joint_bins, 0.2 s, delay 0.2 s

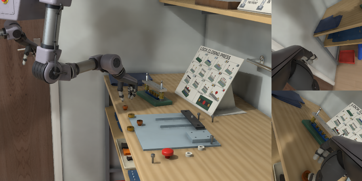R joints -14 -6 108 -10 -55 5, 408 -254 61, 4 -1 -100, 99 -11 4, 34, tips 15 22 124, 23 72 125, 5 71 126, -11 40 66, -27 38 59. L joints -34 33 137 11 -64 26, 319 340 174, 0 0 -100, -100 0 0, 96, tips 15 12 123, 26 -105 124, 5 -106 125, -16 -106 122, -40 -102 103. Torso joints 605. Base. Camera -966 -1361 589, 76 59 -27, 61 -79 1

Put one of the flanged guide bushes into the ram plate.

128 128 128 128 128 128 91 128 128 128 128 128 128 128 128 128 128 128 128 128 128 128 128 128 128 128 128 128 255 128 128 128 128 128 128 128 128 128 128 128 128 128 128 128 128 128 128 128
